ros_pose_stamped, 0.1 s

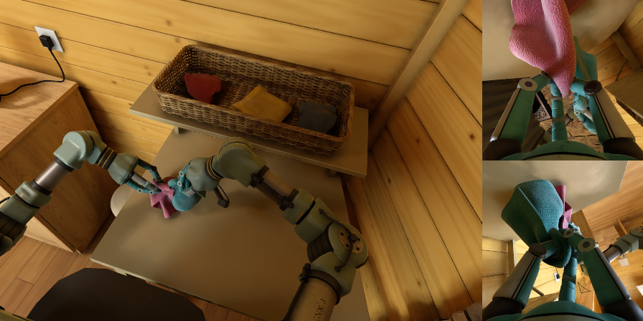R 503 61 195, 2 61 -79, -55 67 51, 9, tips 0 5 142, 10 -9 147, 18 8 138. L 508 149 131, 7 -84 -53, 99 2 10, 4, tips 0 7 148, 12 -6 147, 5 -9 141. Base. Camera 118 -174 874, 60 13 -79, 29 -95 7
right_pose: {position: {x: 0.5031, y: 0.0607, z: 0.1951}, orientation: {x: -0.266, y: 0.908, z: 0.308, w: 0.100}}
right_gripper: {position: 0.0094}
right_thumb: {thumb_x: 0.0000, thumb_y: 0.0052, thumb_z: 0.1417}
right_index: {index_x: 0.0099, index_y: -0.0094, index_z: 0.1467}
right_middle: {middle_x: 0.0175, middle_y: 0.0078, middle_z: 0.1378}
left_pose: {position: {x: 0.5075, y: 0.1494, z: 0.1314}, orientation: {x: 0.630, y: 0.607, z: -0.306, w: 0.375}}
left_gripper: {position: 0.0039}
left_thumb: {thumb_x: 0.0000, thumb_y: 0.0066, thumb_z: 0.1479}
left_index: {index_x: 0.0116, index_y: -0.0055, index_z: 0.1470}
left_middle: {middle_x: 0.0050, middle_y: -0.0092, middle_z: 0.1415}
base: {forward: 0.0000, left: 0.0000, turn_left: 0.000}

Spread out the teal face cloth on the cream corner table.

right_pose: {position: {x: 0.5045, y: 0.0570, z: 0.1766}, orientation: {x: -0.170, y: 0.932, z: 0.314, w: 0.066}}
right_gripper: {position: 0.0600}
right_thumb: {thumb_x: 0.0000, thumb_y: 0.0291, thumb_z: 0.1220}
right_index: {index_x: -0.0374, index_y: -0.0212, index_z: 0.1011}
right_middle: {middle_x: 0.0361, middle_y: -0.0201, middle_z: 0.1071}
left_pose: {position: {x: 0.5076, y: 0.1495, z: 0.1315}, orientation: {x: 0.631, y: 0.607, z: -0.305, w: 0.374}}
left_gripper: {position: 0.0486}
left_thumb: {thumb_x: 0.0000, thumb_y: -0.0300, thumb_z: 0.1181}
left_index: {index_x: -0.0288, index_y: 0.0169, index_z: 0.1065}
left_middle: {middle_x: 0.0288, middle_y: 0.0166, middle_z: 0.1090}
base: {forward: 0.0002, left: 0.0000, turn_left: 0.000}
